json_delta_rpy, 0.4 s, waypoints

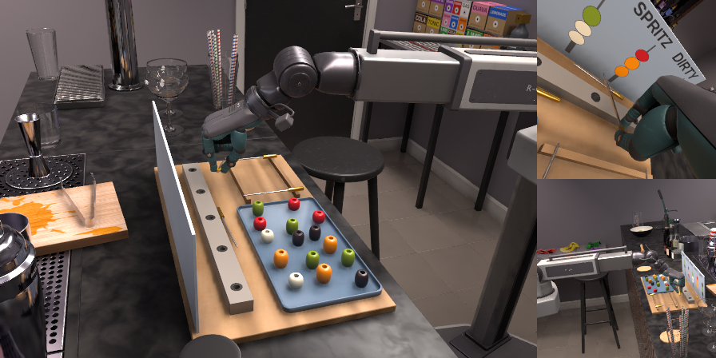R 734 -339 59, 1 -17 -99, 86 -50 10, 0, tips 15 40 122, 16 58 121, 6 33 77, -8 29 68, -17 31 60. Base. Camera 1121 390 471, -50 -73 -47, -84 55 4

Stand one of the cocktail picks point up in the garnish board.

{"arm": {"position": {"x": 36.5, "y": 85.7, "z": 9.4}, "rotation": {"roll": 12.5, "pitch": -8.0, "yaw": -7.9}, "thumb": {"thumb_x": 1.1, "thumb_y": 10.5, "thumb_z": -3.7}, "index": {"index_x": 1.5, "index_y": -11.6, "index_z": -3.0}, "middle": {"middle_x": 0.6, "middle_y": -0.9, "middle_z": -6.0}, "ring": {"ring_x": -0.5, "ring_y": -0.6, "ring_z": -3.9}, "little": {"little_x": 0.5, "little_y": 0.1, "little_z": -2.2}}}
